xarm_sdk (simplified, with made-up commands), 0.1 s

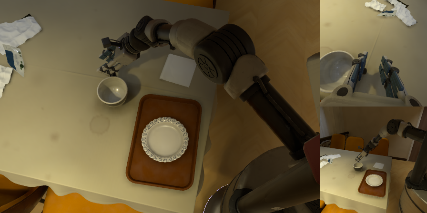R 377 647 844, -10 64 -77, 99 16 0, 44. Camera -139 312 1813, 38 11 -92, 22 -97 -2
arm.set_servo_cartesian([377.1, 646.8, 843.8, -179.8, -40.1, 99.0])
arm.set_gripper_position(312)

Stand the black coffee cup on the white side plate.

arm.set_servo_cartesian([387.6, 624.2, 843.8, -179.9, -40.9, 101.7])
